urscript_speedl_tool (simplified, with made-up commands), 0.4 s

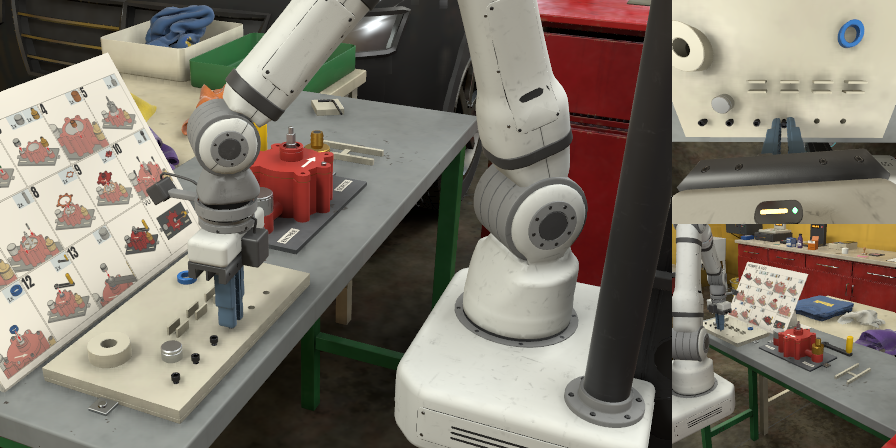R -119 538 851, 0 100 0, 31 0 95, 8. Camera 558, 1 44 90, 100 -1 0

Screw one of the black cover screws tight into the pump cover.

speedl(in_tool([0.009, 0.098, -0.079, 0.00, 0.00, -0.69]), a=5)
rq_move(255)
